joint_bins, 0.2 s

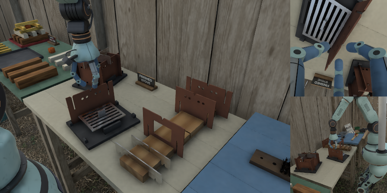R joints -26 20 119 -8 37 -46, 367 174 155, -1 -4 -100, 20 98 -5, 35, tips 0 -28 147, 21 13 146, -21 13 147. Torso joints 298. Base. Camera -39 -446 543, 63 56 -54, 65 -76 -3

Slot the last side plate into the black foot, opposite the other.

143 127 118 132 138 127 73 128 128 128 128 128 128 128 128 128 128 128 128 128
